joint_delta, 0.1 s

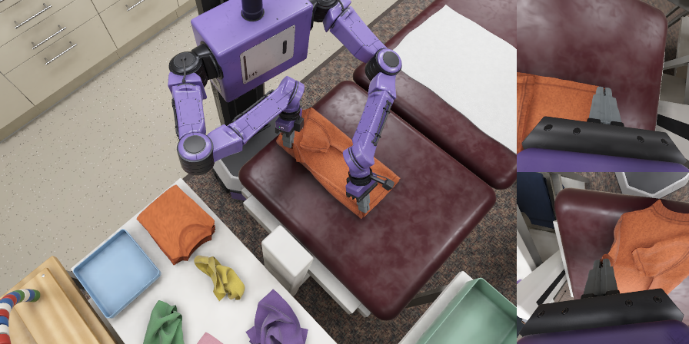R joints 97 30 82 133 -62 -116 114, 343 -65 878, 25 -15 -96, -43 86 -25, 4. L joints 72 16 101 75 25 85 48, 652 19 823, 49 -7 -87, 17 -97 17, 2. Torso joints 675. Base. Camera 815 -443 2024, -35 19 -92, 55 84 -4

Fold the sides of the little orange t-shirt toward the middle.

R570396482454572477574502 L484546525549512477511498 B500500500
